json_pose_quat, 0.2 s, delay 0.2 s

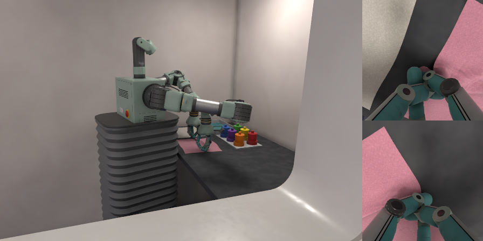R 339 -184 893, -2 -8 -100, -97 -23 4, 13, tips 0 7 143, -23 -7 130, -10 9 141. L 398 43 897, 2 11 -99, 68 -73 -6, 15, tips 0 -5 143, -22 13 128, 16 -3 135. Base. Camera -479 -1257 1396, 50 83 -24, 86 -52 1
{"right": {"position": [0.339, -0.184, 0.893], "rotation": [0.039, 0.783, -0.620, 0.017], "gripper": 0.013, "thumb": [0.000, 0.007, 0.143], "index": [-0.023, -0.007, 0.130], "middle": [-0.010, 0.009, 0.141]}, "left": {"position": [0.398, 0.043, 0.897], "rotation": [0.045, -0.929, -0.366, -0.030], "gripper": 0.015, "thumb": [0.000, -0.005, 0.143], "index": [-0.022, 0.013, 0.128], "middle": [0.016, -0.003, 0.135]}, "base": [0.000, 0.000, 0.000]}

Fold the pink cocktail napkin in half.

{"right": {"gripper": 0.014, "thumb": [0.000, 0.020, 0.133], "index": [-0.021, -0.012, 0.129], "middle": [-0.001, 0.000, 0.134]}, "left": {"position": [0.397, 0.043, 0.897], "gripper": 0.000, "thumb": [0.000, 0.003, 0.146], "index": [0.004, -0.002, 0.146], "middle": [-0.003, -0.002, 0.147]}}
